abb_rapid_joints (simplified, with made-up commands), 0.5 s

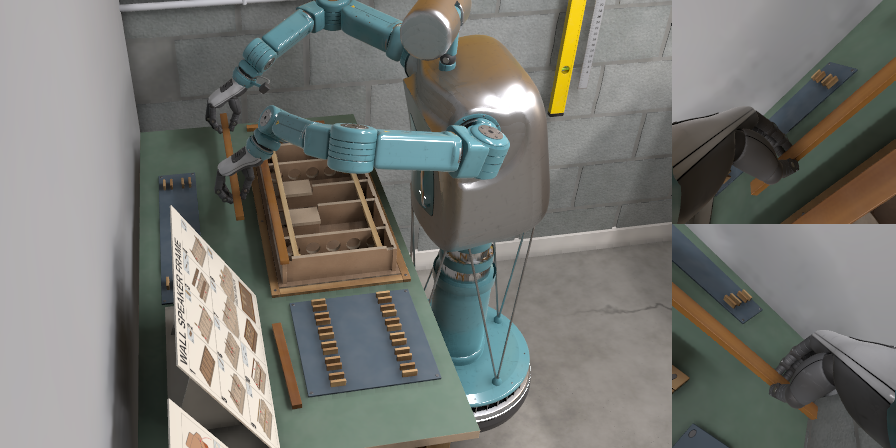R joints 116 56 -109 100 67 -56 54, 611 -293 59, 0 1 -100, 100 0 0, 13, tips 15 33 124, 21 61 125, 4 61 125. L joints 118 13 -112 88 68 -64 84, 610 25 59, 0 0 -100, -100 0 0, 13, tips 15 -33 124, 20 -61 125, 4 -61 125. Torso joints 216. Base. Camera 679 1633 1197, -15 -78 -61, -98 19 1
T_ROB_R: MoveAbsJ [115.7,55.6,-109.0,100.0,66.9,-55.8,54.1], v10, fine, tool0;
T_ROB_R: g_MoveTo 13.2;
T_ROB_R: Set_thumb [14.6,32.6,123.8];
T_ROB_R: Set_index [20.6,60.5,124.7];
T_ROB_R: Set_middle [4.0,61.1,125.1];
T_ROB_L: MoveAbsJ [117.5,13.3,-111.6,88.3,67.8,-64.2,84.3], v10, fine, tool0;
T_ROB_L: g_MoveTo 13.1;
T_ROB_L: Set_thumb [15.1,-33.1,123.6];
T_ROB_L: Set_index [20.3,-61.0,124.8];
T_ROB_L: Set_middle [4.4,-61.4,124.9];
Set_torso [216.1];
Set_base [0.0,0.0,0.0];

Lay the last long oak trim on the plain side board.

T_ROB_R: MoveAbsJ [122.9,55.2,-105.3,98.3,75.6,-63.5,48.0], v150, fine, tool0;
T_ROB_R: g_MoveTo 0.0;
T_ROB_R: Set_thumb [16.6,54.4,116.1];
T_ROB_R: Set_index [20.3,46.0,119.2];
T_ROB_R: Set_middle [4.5,51.4,120.9];
T_ROB_L: MoveAbsJ [124.0,14.0,-107.0,86.6,76.0,-68.9,77.5], v150, fine, tool0;
T_ROB_L: g_MoveTo 0.0;
T_ROB_L: Set_thumb [17.5,-57.6,113.6];
T_ROB_L: Set_index [19.9,-44.2,118.1];
T_ROB_L: Set_middle [4.7,-51.8,120.8];
Set_base [0.1,0.0,0.0];
